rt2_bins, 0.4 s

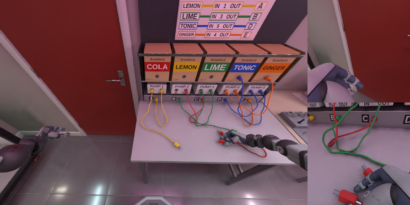R 444 -412 15, -14 74 -65, 97 -4 -25, 14, tips 13 21 105, 13 59 105, 6 36 62, -8 34 56. L 402 411 189, 53 -37 -76, -57 -82 0, 16, tips 13 -19 104, 13 -60 105, 6 -36 63, -8 -34 55. Base. Head 0 45. Camera 132 2 648, 71 0 -71, 0 -100 0

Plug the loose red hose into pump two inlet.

0 128 128 128 128 128 128 237 128 130 127 129 121 127 128 128 128 128 128 128 128 128 128 128 128 128 204 128 128 128 128 128 128 128 128 128 128 128 128 128 128 128 128 128
